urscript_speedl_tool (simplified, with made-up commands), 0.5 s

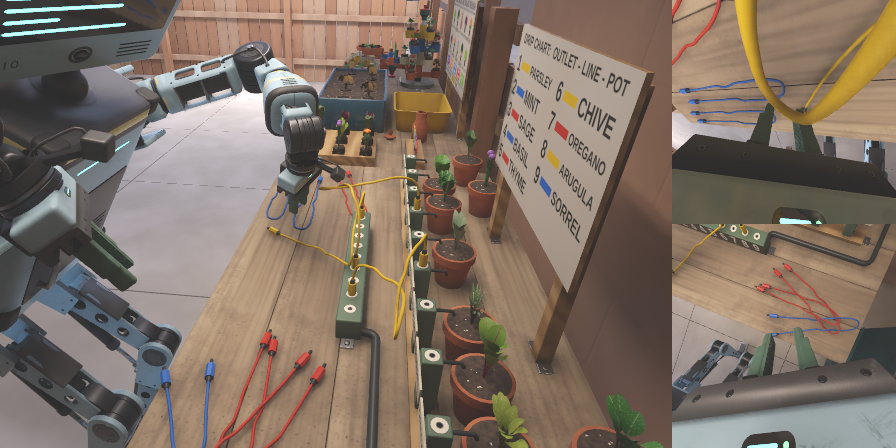R -244 305 409, 41 89 20, 46 -1 -89, 27. L -82 481 917, -10 93 34, -51 24 -82, 27. Base. Camera 1370, 1 50 86, 100 -2 0

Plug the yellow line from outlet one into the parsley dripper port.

right: speedl(in_tool([0.000, 0.000, 0.000, 0.00, 0.00, 0.00]), a=5)
right: rq_move(192)
left: speedl(in_tool([-0.026, 0.059, 0.055, -0.20, -0.79, 0.46]), a=5)
left: rq_move(191)
set_base([0.000, 0.000, 0.000])
